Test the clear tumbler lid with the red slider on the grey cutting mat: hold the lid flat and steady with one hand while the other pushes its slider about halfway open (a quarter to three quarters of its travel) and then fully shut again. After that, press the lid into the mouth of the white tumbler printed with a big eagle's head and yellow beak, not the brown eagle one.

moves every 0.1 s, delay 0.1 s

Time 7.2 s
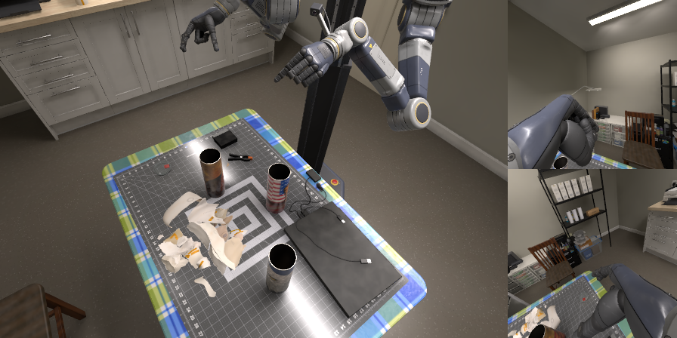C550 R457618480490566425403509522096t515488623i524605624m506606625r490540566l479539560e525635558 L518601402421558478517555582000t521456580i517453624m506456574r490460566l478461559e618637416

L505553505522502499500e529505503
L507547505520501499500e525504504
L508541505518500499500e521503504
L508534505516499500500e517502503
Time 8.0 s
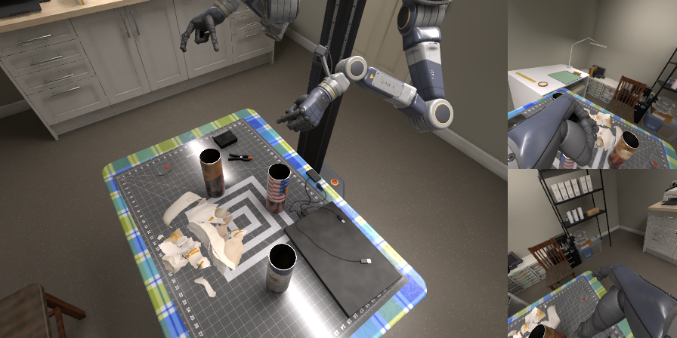C550 R457618480489566425403509522096t515488623i524605624m506606625r490540566l479539560e525635558 L522635407422562508517509598000t521456580i517453624m506456574r490460566l478461559e637640420

hold
L501499501500500500500
hold
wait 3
L502498501
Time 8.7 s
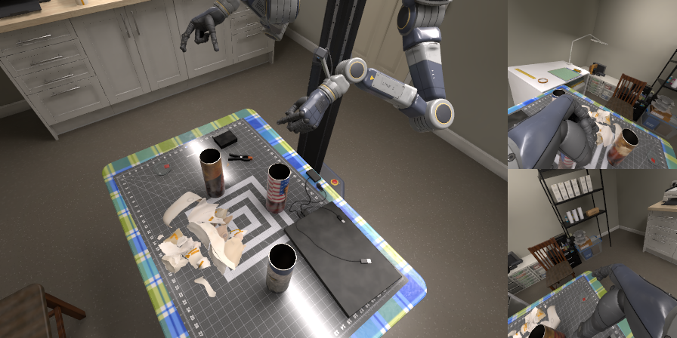C550 R457618480489566425403509522096t515488623i524605624m506606625r490540566l479539560e525635558 L522636407422562510518507598000t521456580i517453624m506456574r490460566l478461559e638641420

hold
L502499501
hold
hold
R496509498500499500500t500502501i500496501m500498500
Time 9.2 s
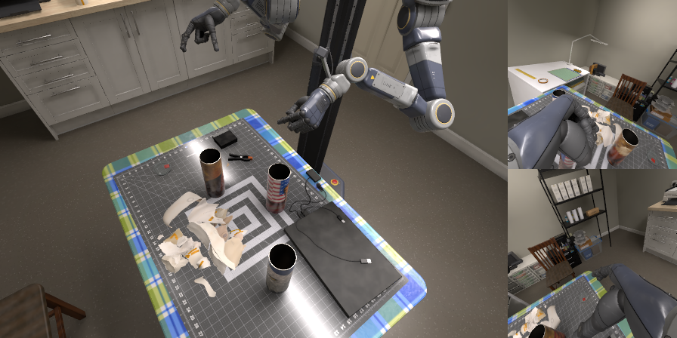C550 R457618480489566425403509522096t515488623i524605624m506606625r490540566l479539560e525635558 L523636407422562510518507598000t521456580i517453624m506456574r490460566l478461559e638640420

R490521493500498501500t500505501i500495501m500495500
R484533488500497501500t500504501
R479541485501497501500t500504501m500499500
R476545484501497502500t500508502i500496501m500498501r500500499l500500499
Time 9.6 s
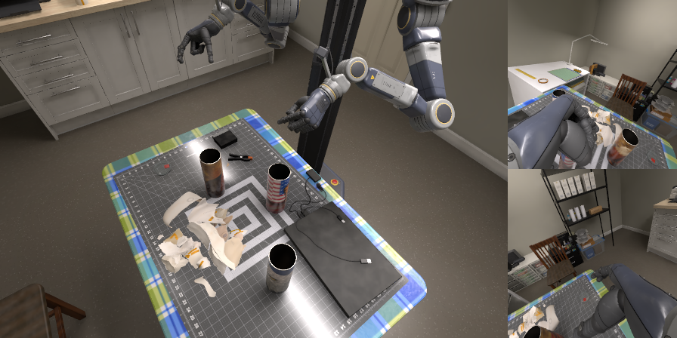C550 R450631474492566425402508518094t515492624i524600625m506602625r490540566l479539560e527645549 L523636407422562510518507598000t521456580i517453624m506456574r490460566l478461559e638641420

R476546485501496502500t500501500i500499500m500498500r501500500l500501500
R476546486501496502500
R474546487502497502500i500502499
R473545487501497501500e489506491
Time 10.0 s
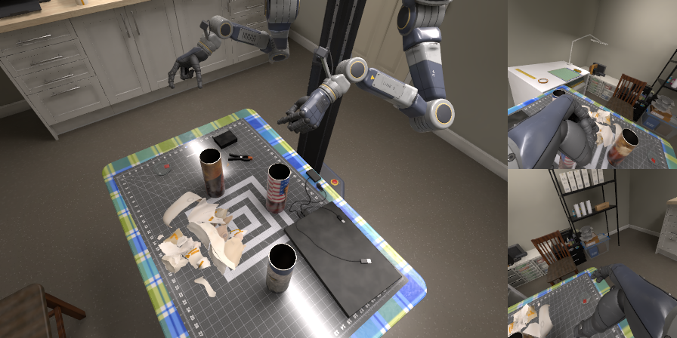C550 R439652468495567426401505512091t515494624i524599625m506600625r491540566l479540560e527652541 L523635407422562510518507598000t521456580i517453624m506456574r490460566l478461559e638640420

R472545488501496501500i500501500r499500500l500499500
R472545489501496502500
R472544489501496502500
R471544489501497502500
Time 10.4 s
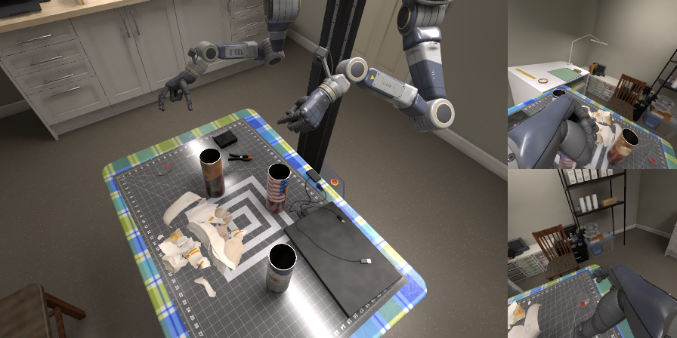C550 R428669462499568426400504505092t515493624i524600625m506600625r490540566l478539560e522653539 L523636407422562510518507598000t521456580i517453624m506456574r490460566l478461559e638640420

R471544489501497502500
R473544488501497502500
R474545487500497502500
R477545483500497502500
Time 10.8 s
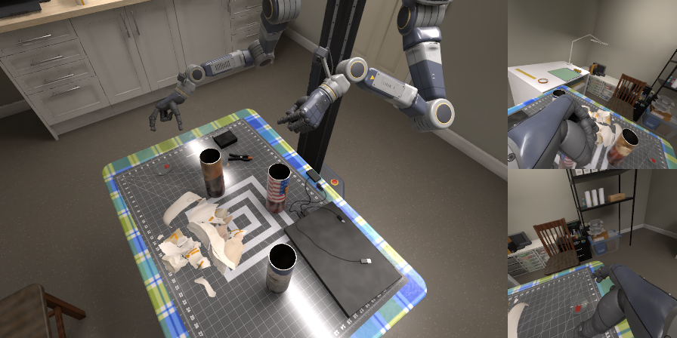C550 R416690456502569427400502499092t515493624i524600625m506600625r490540566l478539560e510654536 L523636407422562510518507598000t521456580i517453624m506456574r490460566l478461559e638640420

R482544481501498502500
R488538480501499502500
R493531482500500501500
R497523485
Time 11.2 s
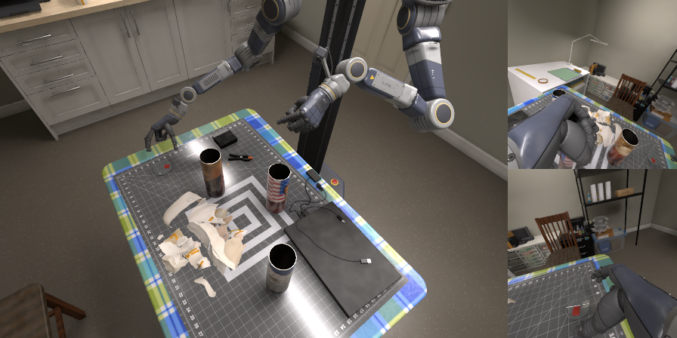C550 R410710446504570428400500495092t515493624i524600625m506600625r490540566l478539560e495653527 L523636407422562510518507598000t521456580i517453624m506456574r490460566l478461559e638640420

R499516489500500501500
R500508495
hold
hold
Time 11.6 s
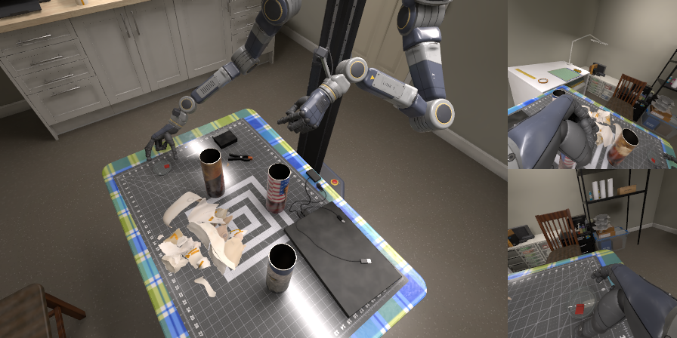C550 R409715443504570428400500495092t515493624i524600625m506600625r490540566l478539560e494654524 L523636407422562510518507598000t521456580i517453624m506456574r490460566l478461559e638640420

hold
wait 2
R501498500
R501497501
hold
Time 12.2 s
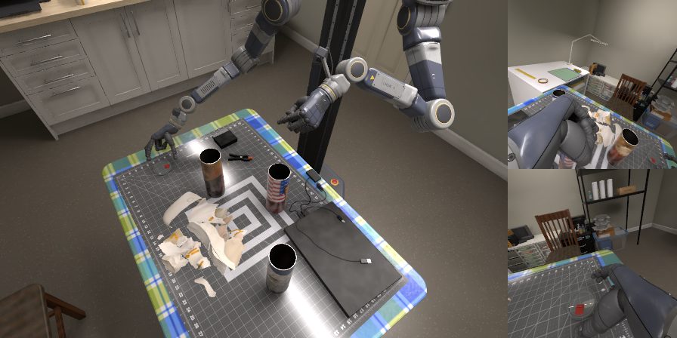C550 R409714443504570428400500495092t515493624i524600625m506600625r490540566l478539560e494654524 L523636407422562510518507598000t521456580i517453624m506456574r490460566l478461559e638640420

hold
hold
R501505493t500505501i500498500m500498500
R502510486t500516502i499493501m500493500r500500498l501501498
R503511484t500506501i500498500m500497500r501500500l501500500
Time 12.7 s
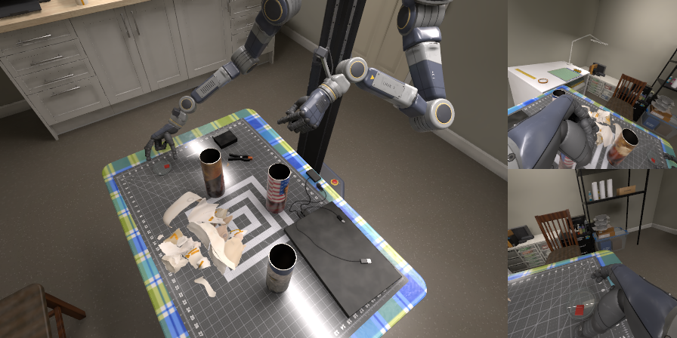C550 R409716441504570428400500495088t515496625i524599625m506599625r490540566l478539560e493654521 L523635407422562510518507598000t521456580i517453624m506456574r490460566l478461559e638640420

R501509488t500516501i500492501m500492500r500500498l501501498
R501508492499500500500t500493499i500501500m500502500r500500501l500500501
R501506496
R502503498t500489498i500504499
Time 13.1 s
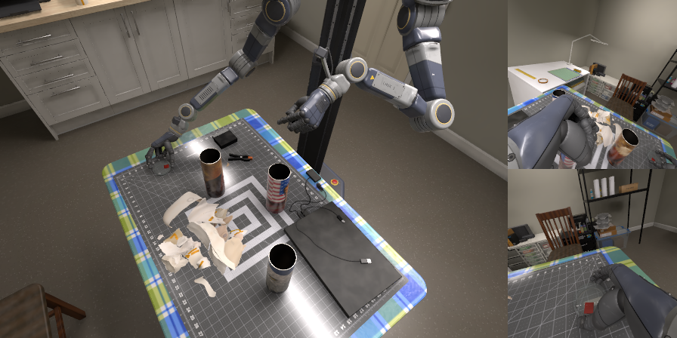C550 R409720436504569428400500495075t515504626i524594626m506594625r490540565l479539559e492656516 L523636407422562510518507598000t521456580i517453624m506456574r490460566l478461559e638640420

R501500500
hold
hold
hold
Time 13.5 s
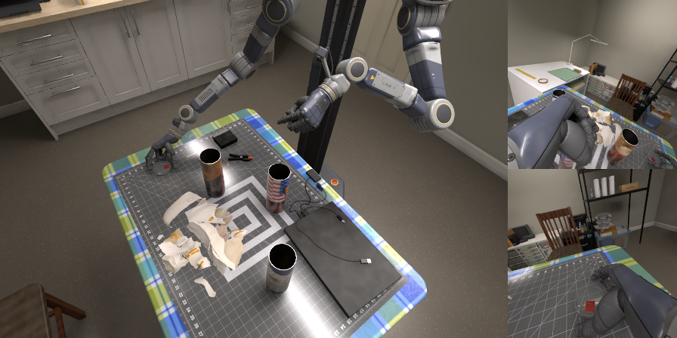C550 R409721435504569428400500495086t515496624i524597625m506597625r490540566l479539560e492656516 L523636407422562510518507598000t521456580i517453624m506456574r490460566l478461559e638640420

hold
hold
R502500501
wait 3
R500499500t500510500i500491500m500492500
R499499500t500513500i500488500m500488500
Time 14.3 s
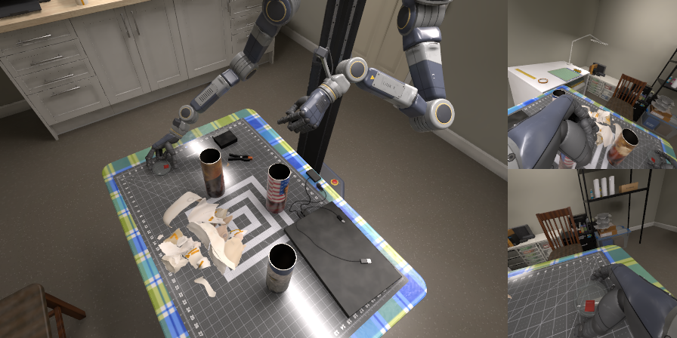C550 R409721436504569428400500495083t515498624i524595625m506596625r490540566l479539560e493656516 L523636407422562510518507598000t521456580i517453624m506456574r490460566l478461559e638640420

Rt500513500i500488500m500488500
Rt500502500i501500500
R501499500t500502500i500500501m499502500r500500499l500500499
Rr500500498l500500498
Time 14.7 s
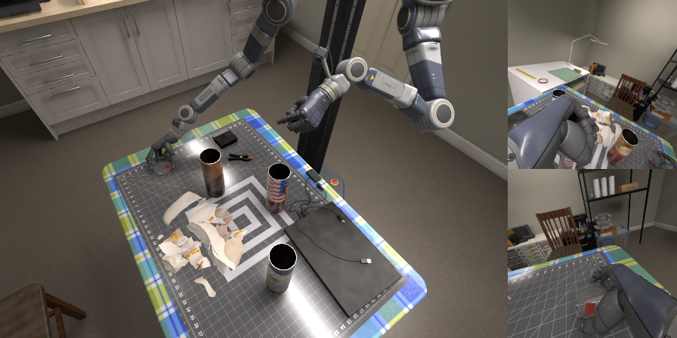C550 R409721435504569428400500495069t515505624i524589626m507588625r490540566l478539559e492656515 L523636407422562510518507598000t521456580i517453624m506456574r490460566l478461559e638640420

Rt500506500i499497500m500501500r500500497l500500497
Rt500504500m500499500
Rm500498500r500501498
hold
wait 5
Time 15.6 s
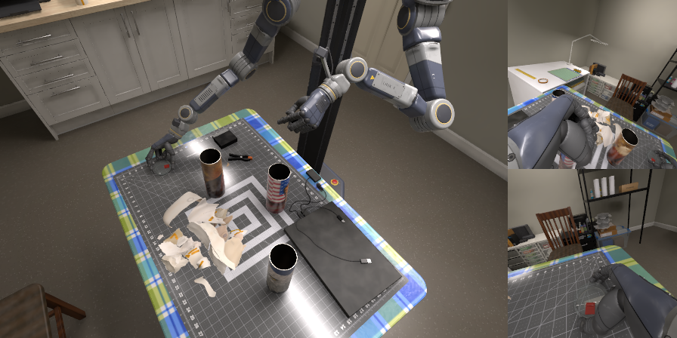C550 R409721435504569428400500495068t515506624i524588626m507589625r490541562l478539557e492656515 L523636407422562510518507598000t521456580i517453624m506456574r490460566l478461559e638640420

hold
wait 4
R503491502500496500500 L501506506499502499500
R506483505500492500500 L500515512497506498500
R515479514500488500500 L499524519496509498500
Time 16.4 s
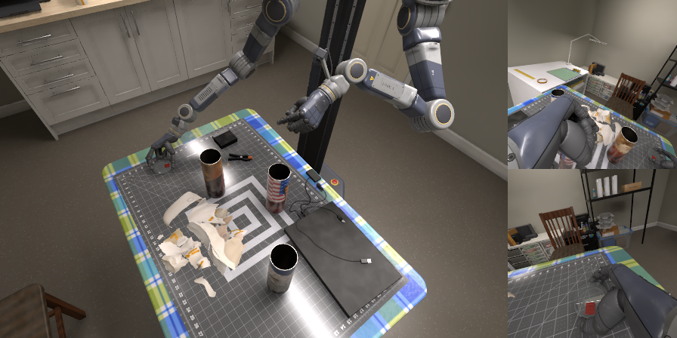C550 R410718436508569428401500489068t515506624i524588626m506589625r490541562l478539557e492655518 L522639409423563512522509597000t521456580i517453624m506456574r490460566l478461559e639642421

R527478521499484500500 L499530525495511497500e511507509
R535482527499484500500 L500532527494512497500e512505508
R539489530500486500500 L500532526494513497500e511504507
R541494530500487500500 L500532526494513496500e508502505
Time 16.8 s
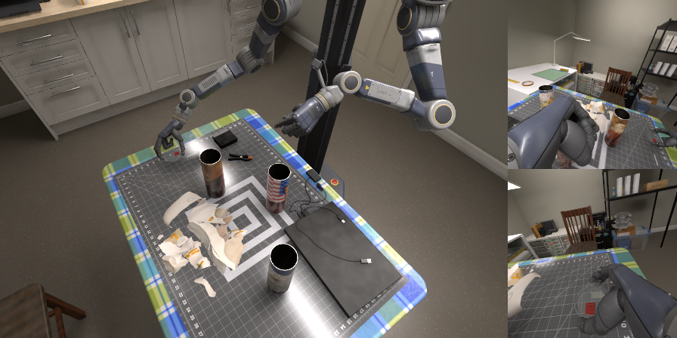C550 R422711445521569431405499470068t515506624i524588626m506589625r490541562l478539557e499656526 L522651419428567518537514592000t521456580i517453624m506456574r490460566l478461559e643644424

R541497530500488499500 L500531526494513496500e506500502
R543499528499488499500 L500530527494513496500e505499500
R545499526499488500500 L501529527494513496500e503498498
R547499523500488500500e530497512 L501528527494513496500e501497497
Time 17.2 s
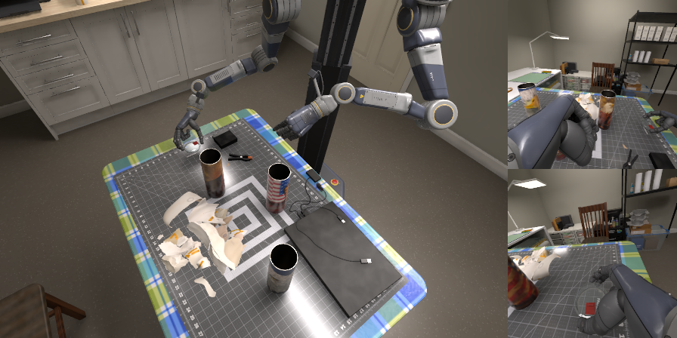C550 R443710459534569436412499452068t515506624i524588626m506589625r490541562l478539557e518657532 L522667432438574526557520579000t521456580i517453624m506456574r490460566l478461559e646645426

R548499519500488499500e528494513 L501527526494513497500e498497496
R549499515500488499500e527492513 L501527527494513497500
R551499511500488500500e526491513 L501527527494513496500
R552499508499488500500e525489514 L501527527494513496500
